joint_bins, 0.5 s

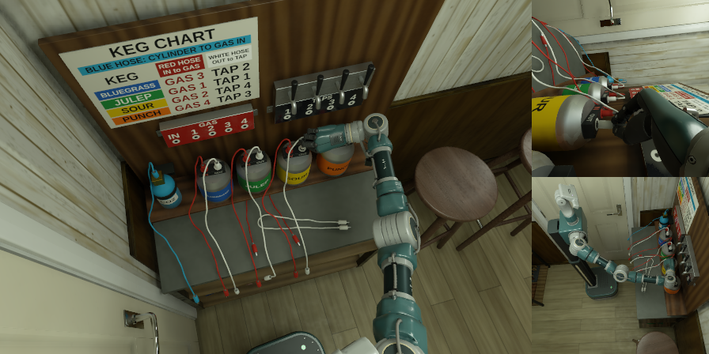R joints 60 34 -25 32 -70 88 42, 702 -270 1052, 63 45 -63, -33 89 31, 0, tips 13 34 125, 24 48 125, 6 51 125, -10 40 62, -22 39 56. Torso joints 794. Base. Camera 185 48 2057, 40 -14 -91, -34 -94 0

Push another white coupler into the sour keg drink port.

124 129 129 137 129 125 133 0 128 128 128 128 128 128 128 128 128 128 128 128 128 128 128 128 128 128 128
